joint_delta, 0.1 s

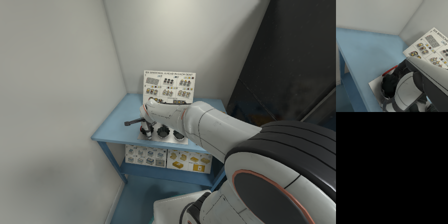R joints -23 -7 126 -26 31 19, 533 187 885, -1 0 -100, 99 16 -1, 59, tips 21 11 177, 21 122 178, 9 62 105, -14 57 94, -31 56 85. Torso joints 363. Base. Head -10 39. Camera 25 142 1441, 76 -14 -63, -17 -98 0

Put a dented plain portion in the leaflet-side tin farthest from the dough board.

R499497497501507496501t500500500i500500500m500500499l500500500
